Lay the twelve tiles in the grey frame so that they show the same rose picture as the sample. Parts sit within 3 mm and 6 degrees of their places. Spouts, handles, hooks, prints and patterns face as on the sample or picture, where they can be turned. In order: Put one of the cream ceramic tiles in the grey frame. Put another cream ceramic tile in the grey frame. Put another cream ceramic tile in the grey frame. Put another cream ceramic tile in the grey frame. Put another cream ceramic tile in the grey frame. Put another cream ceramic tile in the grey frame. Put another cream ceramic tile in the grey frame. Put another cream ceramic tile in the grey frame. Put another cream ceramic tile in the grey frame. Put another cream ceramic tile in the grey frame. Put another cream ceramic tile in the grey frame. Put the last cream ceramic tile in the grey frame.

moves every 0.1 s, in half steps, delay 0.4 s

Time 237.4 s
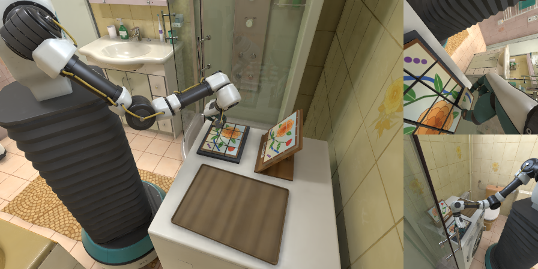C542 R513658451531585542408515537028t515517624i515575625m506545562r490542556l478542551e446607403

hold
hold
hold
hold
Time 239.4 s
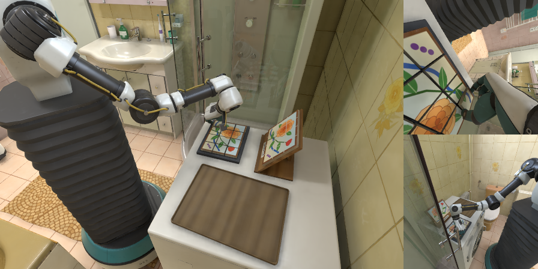C542 R513662451530585542407516534028t515517624i515575625m506545562r490542556l478542551e447606405

R497494501t500496500i500504500
R497478501t500490500i500511500m500499503r500499502l500499501
R497460501t500487499i500515499m500499506r500497503l501497503
R494454499501502498500t500491500i500510500r500499506l500499504
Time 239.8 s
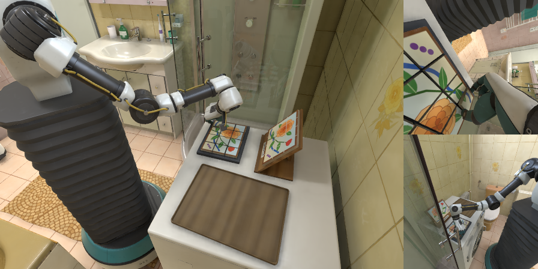C542 R513662451530585542407516534030t515516625i515576626m506545562r490542556l478542551e447606405

R486462496500506500500i500504500m500500506l500499503
R476464493500514500500m500500506r500500504l500500506
R470458491500520500500t500501500i500499500m500499505r500500502
R462456489500526500500r500500502
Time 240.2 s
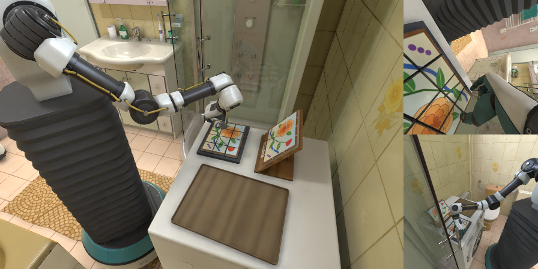C542 R513658451530585542407516534046t515506624i515588625m506544567r490540559l478540553e446606404

R457454485500528500500r500500502
R452454482500530500500m500500501r500500502
R449452483500532500500r500500502
R448452482502536501500
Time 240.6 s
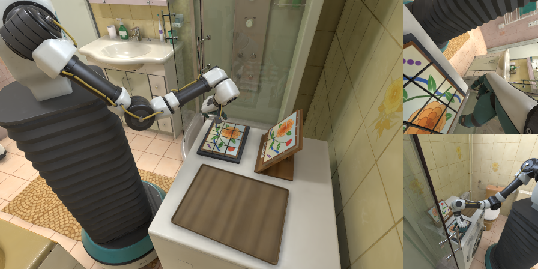C542 R509651449534585539411516543048t515504625i515590626m506544573r490540563l478539559e440612398

R448452482500538500500
R456460484500530500500
R469472490500520500500
R483486497500510500500
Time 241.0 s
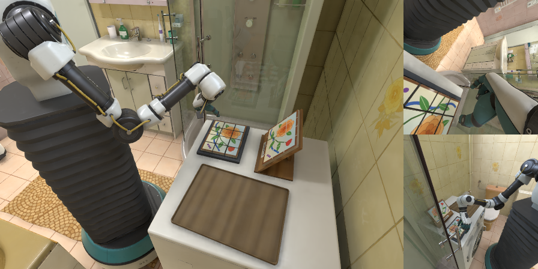C542 R501643445542585531422516560047t515505624i515589625m506543574r490540566l478540559e430618389

hold
hold
hold
hold
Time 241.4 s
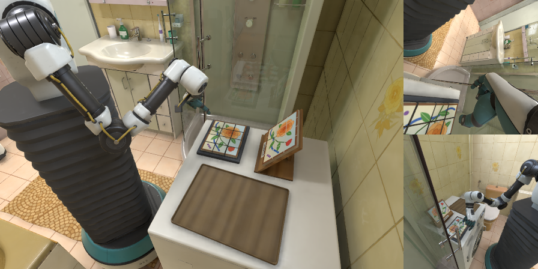C542 R493636442547585523434516573047t515505624i515589625m506543574r490540566l478540559e424620385

hold
R499498502
hold
hold
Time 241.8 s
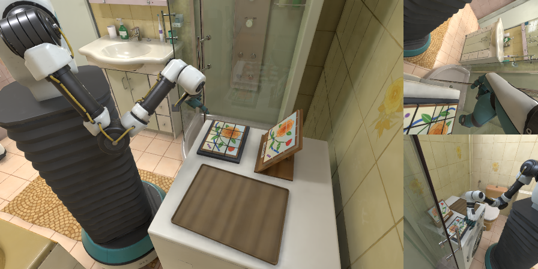C542 R493636442547585523435516574047t515505624i515589625m506543574r490540566l478540559e424620385

R499498502
hold
hold
hold
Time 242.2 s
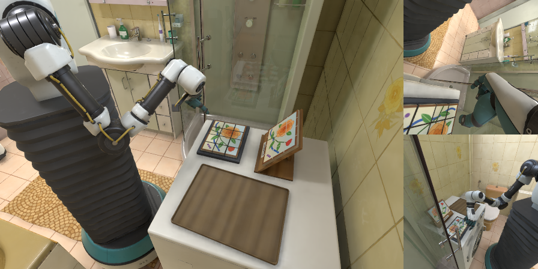C542 R493636442547585523434516574047t515505624i515589625m506543574r490540566l478540559e424620385

hold
hold
hold
hold
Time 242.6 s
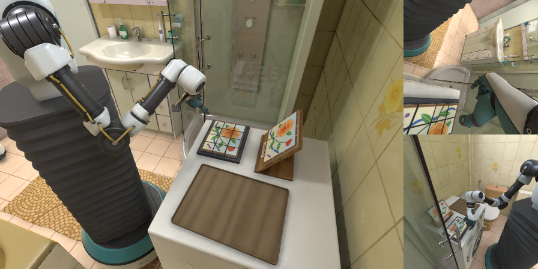C542 R493636442547585523434516574047t515505624i515589625m506543574r490540566l478540559e424620385

done
